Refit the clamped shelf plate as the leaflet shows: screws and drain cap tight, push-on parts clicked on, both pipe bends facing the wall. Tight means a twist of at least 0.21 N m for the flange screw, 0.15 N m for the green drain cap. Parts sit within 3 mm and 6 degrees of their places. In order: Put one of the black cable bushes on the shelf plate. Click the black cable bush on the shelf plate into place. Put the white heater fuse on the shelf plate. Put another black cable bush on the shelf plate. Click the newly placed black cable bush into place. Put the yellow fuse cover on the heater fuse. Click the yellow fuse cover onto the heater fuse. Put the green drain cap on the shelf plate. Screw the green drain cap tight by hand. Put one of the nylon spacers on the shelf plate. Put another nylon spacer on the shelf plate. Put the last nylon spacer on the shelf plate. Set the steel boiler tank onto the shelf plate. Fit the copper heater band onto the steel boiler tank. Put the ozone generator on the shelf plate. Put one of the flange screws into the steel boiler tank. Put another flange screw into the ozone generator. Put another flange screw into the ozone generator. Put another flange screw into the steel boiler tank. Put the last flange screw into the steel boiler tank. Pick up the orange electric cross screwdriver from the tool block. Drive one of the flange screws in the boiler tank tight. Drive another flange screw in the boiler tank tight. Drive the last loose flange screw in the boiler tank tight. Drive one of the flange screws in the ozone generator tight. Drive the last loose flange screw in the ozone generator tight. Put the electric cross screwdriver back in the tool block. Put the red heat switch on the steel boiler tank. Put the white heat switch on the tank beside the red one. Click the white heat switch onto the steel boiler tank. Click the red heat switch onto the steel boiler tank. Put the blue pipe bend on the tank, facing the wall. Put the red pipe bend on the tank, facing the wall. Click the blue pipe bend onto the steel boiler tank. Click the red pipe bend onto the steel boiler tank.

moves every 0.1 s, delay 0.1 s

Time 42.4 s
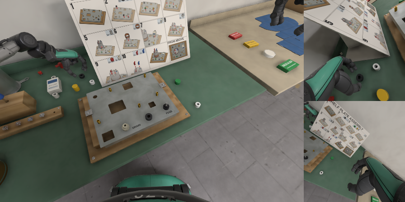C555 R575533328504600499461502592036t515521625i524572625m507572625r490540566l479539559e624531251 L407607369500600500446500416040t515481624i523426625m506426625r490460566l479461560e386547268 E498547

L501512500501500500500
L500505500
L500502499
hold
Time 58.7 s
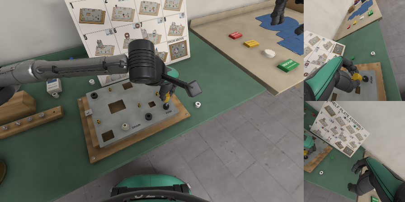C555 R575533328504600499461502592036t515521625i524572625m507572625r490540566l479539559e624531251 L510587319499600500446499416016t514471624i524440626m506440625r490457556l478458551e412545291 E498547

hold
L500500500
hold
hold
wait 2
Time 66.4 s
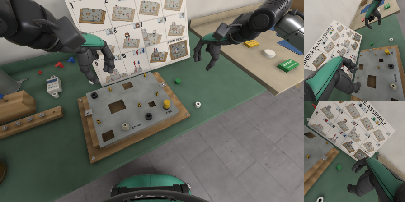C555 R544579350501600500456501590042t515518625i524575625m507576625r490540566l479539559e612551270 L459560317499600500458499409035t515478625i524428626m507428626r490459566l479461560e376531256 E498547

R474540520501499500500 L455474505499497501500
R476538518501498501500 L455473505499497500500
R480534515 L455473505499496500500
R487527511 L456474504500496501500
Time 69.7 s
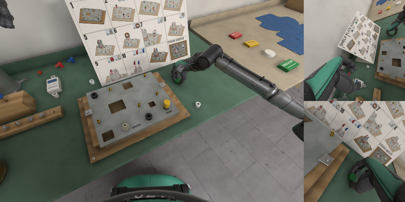C555 R529612361500600500453500589023t515528624i524565625m507566625r490540566l479539559e598566277 L412532320498600498470498405035t515478625i524428626m507428626r490459566l479461560e371526236 E498547

Rt501513497i499495499r500500497l501501497
Rm500494498r500500497l501501497
Ri499494498r500500497
Rr500500497l500500498
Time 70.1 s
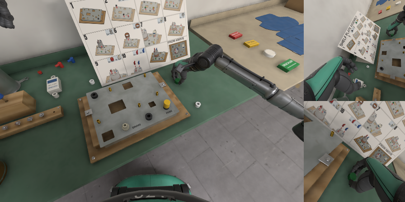C555 R529612361500600500453500589020t515531624i523566625m506566625r490540562l479540556e598566277 L412532320498600498470498405035t515478625i524428626m507428626r490459566l479461560e371526236 E498547

hold
R500497500m500493497r500501497l500500498
R500488499e503493502
R497478496
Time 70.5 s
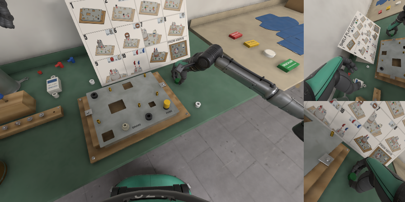C555 R529612361500600500453500588020t515531624i523566625m506566625r490540559l479540553e598566277 L412532320498600498470498405035t515478625i524428626m507428626r490459566l479461560e371526236 E498547

R489471487r499501498l500501499
R480470476t500513496i499494499l500501499
R474470469t501514496i499493499r500501499l500501499
R471472465t501515495i499492498m500492497r500502499l500501499
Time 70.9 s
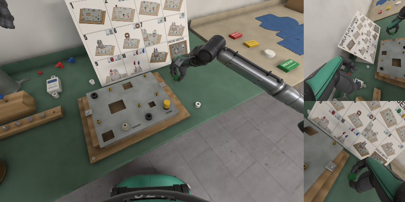C555 R525601356500600500453500589020t515531624i523566625m506565625r490542557l478541552e599563278 L412532320498600498470498405035t515478625i524428626m507428626r490459566l479461560e371526236 E498547

R468477462500500500500t501516494
R467484461
R466491460t501516495
R466495459
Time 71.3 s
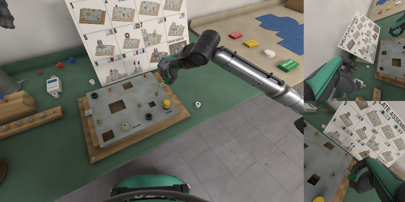C555 R512591340500600501454499589020t514531624i524566625m506565625r490543556l478542551e597564280 L412532320498600498470498405035t515478625i524428626m507428626r490459566l479461560e371526236 E498547

R465498458e482508509
R465499458e478508510
R465499458
R465499459
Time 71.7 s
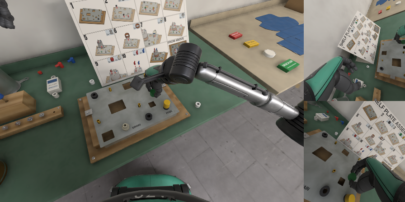C555 R498590322500600501454499589020t514531624i524565625m506565625r490543556l478542551e589567283 L412532320498600498470498405035t515478625i524428626m507428626r490459566l479461560e371526236 E498547

R466499459500500500500
R466499459
R469499462
R474500468
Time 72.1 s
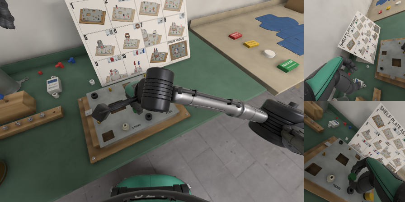C555 R484590305499600501454499589020t514531624i524565625m506565625r490543556l478542551e575573287 L412532320498600498470497405035t515478625i524428626m507428626r490459566l479461560e371526236 E498547

R483505480
R492510491e494502500
R498508497
hold
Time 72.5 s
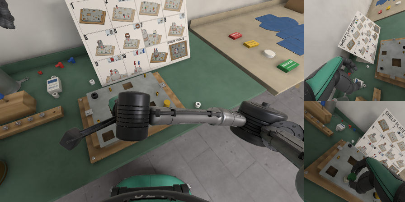C555 R476592295500600501454499589020t514531624i524565625m506565625r490543556l478542551e566575288 L412532320498600498470498405035t515478625i524428626m507428626r490459566l479461560e371526236 E498547

hold
hold
R499501499501500499500
R498502499502500496500
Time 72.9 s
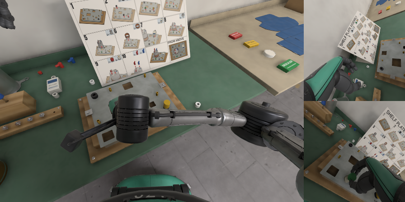C555 R476593295500600501454499589020t514531624i524565625m506565625r490543556l478542551e566575288 L412532320498600498470498405035t515478625i524428626m507428626r490459566l479461560e371526236 E498547

R497504498503500493500
R496505497504500491500
R495505497506500489500
R496504498505500490500
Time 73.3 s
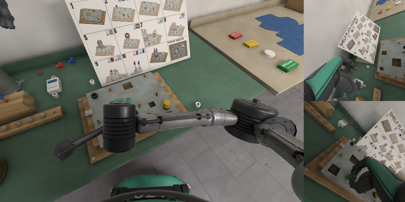C555 R475595294510599506454500589020t514531624i524565625m506565625r490543556l478542551e561574289 L412532320498600498470498405035t515478625i524428626m507428626r490459566l479461560e371526236 E498547

R498503499503500494500
R500503500
R502502501
R503502501
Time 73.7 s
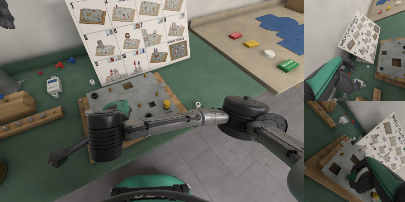C555 R474596294518598510454499589020t514531624i524565625m506565625r490543556l478542551e556573291 L412532320498600498470498405035t515478625i524428626m507428626r490459566l479461560e371526236 E498547

hold
R502501500
R503501501499500501500
R503501501498500504500
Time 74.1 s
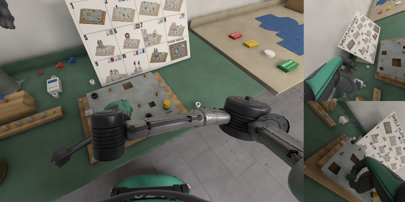C555 R475596295517598510454499589020t514531624i524566625m506565625r490543556l478542551e557573290 L412532320498600498470498405035t515478625i524428626m507428626r490459566l479461560e371526236 E498547

R503500501496500507500
R504500501495500509500
R503501501495500510500
R502502501496500509500t502515496i499491497m500491497
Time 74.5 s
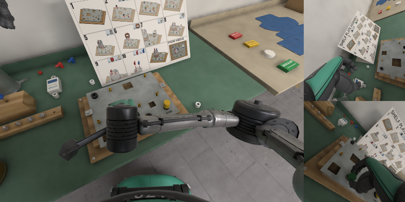C555 R476597295507600504454500589020t515531624i524566625m506566625r490543556l478542551e562575289 L412532320498600498470498405035t515478625i524428626m507428626r490459566l479461560e371526236 E498547

R501503500497500506500
R500503499498500504500
hold
hold
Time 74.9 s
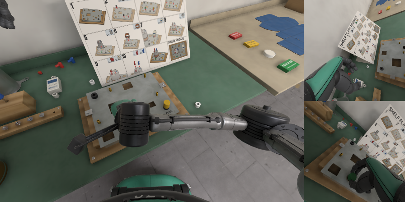C555 R476598295499600500454499589020t515531624i524565625m507565625r490543556l478542551e568577286 L412532320498600498470498405035t515478625i524428626m507428626r490459566l479461560e371526236 E498547

hold
R499500501500502499500t501510498i499495499m500495499
R499499502t500502500i500499500m500499500
R499499502500497499500t500499500i500501500m500501500
R499499501500488499500i500502500m500502500e510493504
